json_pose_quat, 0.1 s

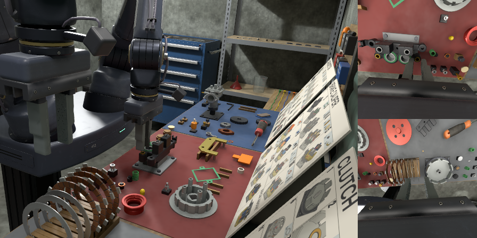R 381 -418 223, 0 0 -100, 1 -100 0, 31. L 337 -88 77, 0 0 -100, 0 -100 0, 17. Base. Camera 687 -714 411, -36 87 -34, 91 40 8
{"right": {"position": [0.381, -0.418, 0.223], "rotation": [0.000, 1.000, 0.004, 0.002], "gripper": 0.031}, "left": {"position": [0.337, -0.088, 0.077], "rotation": [0.000, 1.000, 0.002, 0.000], "gripper": 0.017}, "base": [0.000, 0.000, 0.000]}

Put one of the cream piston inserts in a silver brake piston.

{"left": {"position": [0.337, -0.088, 0.084], "rotation": [0.001, 1.000, 0.002, 0.001]}}
